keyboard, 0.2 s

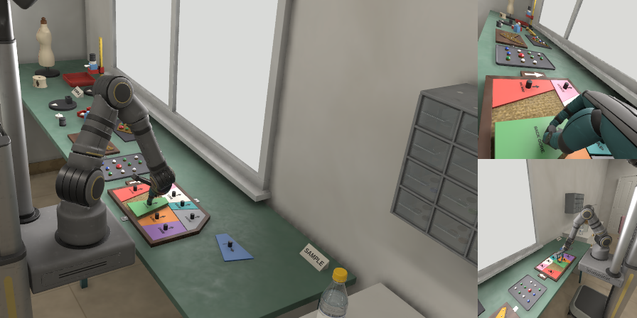R -220 935 1542, -38 92 13, 27 -3 96, 3, tips 13 28 104, 14 50 106, 5 38 52. Base. Camera 1739, 4 44 90, 100 -9 0

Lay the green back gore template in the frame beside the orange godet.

> f3 s1 e1 l2 x3
